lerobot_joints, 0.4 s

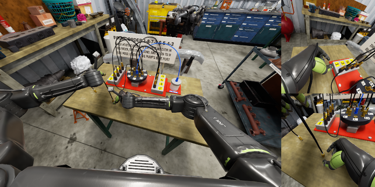R joints 66 2 -94 86 23 -57 125, 480 203 41, 2 65 -76, 99 -14 -10, 19, tips 15 23 124, 15 70 125, 7 43 74, -10 40 66, -21 39 59. L joints 74 54 -81 115 22 -90 155, 579 286 186, 74 -19 -64, -22 -97 4, 7, tips 15 -31 124, 15 -62 125, 7 -44 74, -10 -40 66, -21 -40 59. Torso joints 454. Base. Head 3 49. Camera 101 7 570, 65 4 -76, 6 -100 0
{"right_j1.pos": 65.5, "right_j2.pos": 1.9, "right_j3.pos": -93.5, "right_j4.pos": 85.5, "right_j5.pos": 22.7, "right_j6.pos": -57.1, "right_j7.pos": 124.7, "right_grip.pos": 20, "right_thumb_x.pos": 14.8, "right_thumb_y.pos": 22.9, "right_thumb_z.pos": 124.0, "right_index_x.pos": 15.4, "right_index_y.pos": 70.4, "right_index_z.pos": 125.1, "right_middle_x.pos": 6.6, "right_middle_y.pos": 43.4, "right_middle_z.pos": 73.9, "right_ring_x.pos": -10.2, "right_ring_y.pos": 40.5, "right_ring_z.pos": 66.3, "right_little_x.pos": -21.2, "right_little_y.pos": 39.2, "right_little_z.pos": 59.3, "left_j1.pos": 73.6, "left_j2.pos": 54.1, "left_j3.pos": -80.8, "left_j4.pos": 114.6, "left_j5.pos": 21.8, "left_j6.pos": -90.5, "left_j7.pos": 154.9, "left_grip.pos": 7, "left_thumb_x.pos": 15.3, "left_thumb_y.pos": -31.3, "left_thumb_z.pos": 124.1, "left_index_x.pos": 15.3, "left_index_y.pos": -62.2, "left_index_z.pos": 125.4, "left_middle_x.pos": 6.5, "left_middle_y.pos": -43.6, "left_middle_z.pos": 74.0, "left_ring_x.pos": -10.3, "left_ring_y.pos": -40.3, "left_ring_z.pos": 66.3, "left_little_x.pos": -21.4, "left_little_y.pos": -39.6, "left_little_z.pos": 59.1, "t1.pos": 454.5, "forward.pos": 0.0, "left.pos": 0.0, "turn_left.pos": 0.0, "pan.pos": 3.2, "tilt.pos": 49.3}

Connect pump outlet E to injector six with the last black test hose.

{"right_j1.pos": 65.5, "right_j2.pos": 2.4, "right_j3.pos": -93.4, "right_j4.pos": 86.2, "right_j5.pos": 22.7, "right_j6.pos": -57.2, "right_j7.pos": 124.5, "right_grip.pos": 19, "right_thumb_x.pos": 15.4, "right_thumb_y.pos": 23.3, "right_thumb_z.pos": 123.7, "right_index_x.pos": 15.3, "right_index_y.pos": 70.4, "right_index_z.pos": 125.1, "right_middle_x.pos": 6.6, "right_middle_y.pos": 43.3, "right_middle_z.pos": 73.4, "right_ring_x.pos": -10.2, "right_ring_y.pos": 40.5, "right_ring_z.pos": 66.3, "right_little_x.pos": -20.9, "right_little_y.pos": 39.2, "right_little_z.pos": 59.4, "left_j1.pos": 73.6, "left_j2.pos": 54.1, "left_j3.pos": -80.8, "left_j4.pos": 114.6, "left_j5.pos": 21.8, "left_j6.pos": -90.5, "left_j7.pos": 154.9, "left_grip.pos": 7, "left_thumb_x.pos": 15.2, "left_thumb_y.pos": -31.4, "left_thumb_z.pos": 124.1, "left_index_x.pos": 15.0, "left_index_y.pos": -62.6, "left_index_z.pos": 125.4, "left_middle_x.pos": 6.5, "left_middle_y.pos": -43.5, "left_middle_z.pos": 74.0, "left_ring_x.pos": -10.3, "left_ring_y.pos": -40.4, "left_ring_z.pos": 66.5, "left_little_x.pos": -21.1, "left_little_y.pos": -39.6, "left_little_z.pos": 59.1, "t1.pos": 454.5, "forward.pos": 0.0, "left.pos": 0.0, "turn_left.pos": 0.0, "pan.pos": 3.0, "tilt.pos": 49.3}
